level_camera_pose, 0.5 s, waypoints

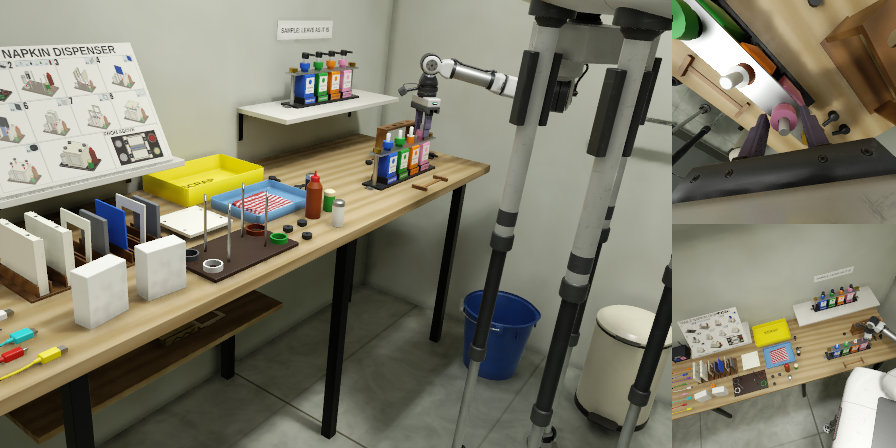R 325 445 1982, 0 100 0, -39 0 92, 43. Base. Camera 581, 3 38 93, 100 -8 0
R581611746500600500461500592043 B500500500

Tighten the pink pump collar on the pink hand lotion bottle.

R581611746500600500408500538043
